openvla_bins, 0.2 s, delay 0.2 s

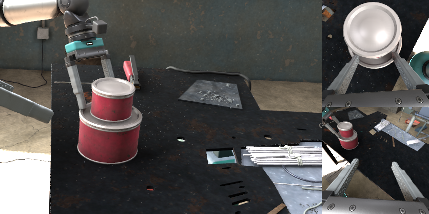R -177 -8 587, 50 31 81, 73 36 -59, 80. L -143 -16 1060, 24 97 6, -70 21 -68, 80. Camera 551, 13 -90 -42

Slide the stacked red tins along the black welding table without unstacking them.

128 128 128 128 128 128 255 139 118 154 127 121 124 255
